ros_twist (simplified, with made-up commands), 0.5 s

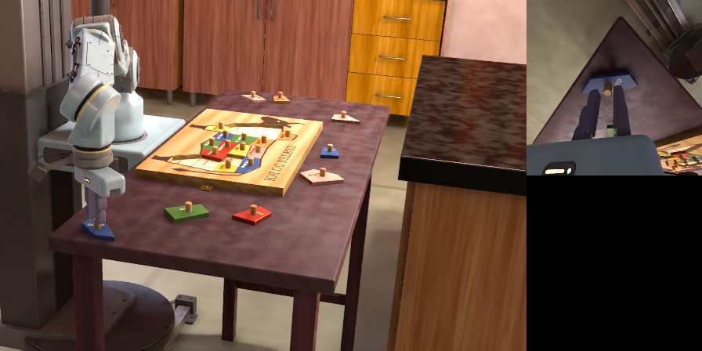R 304 -661 38, -1 0 -100, -80 61 0, 20. Base. Camera 846 -1803 575, -20 92 -35, 97 23 5

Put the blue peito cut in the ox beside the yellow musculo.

twist: {linear: {x: 0.003, y: -0.002, z: -0.018}, angular: {x: 0.00, y: -0.01, z: 0.00}}
gripper: {position: 0.020}
cmd_vel: {linear: {x: 0.000, y: 0.000}, angular: {z: 0.000}}
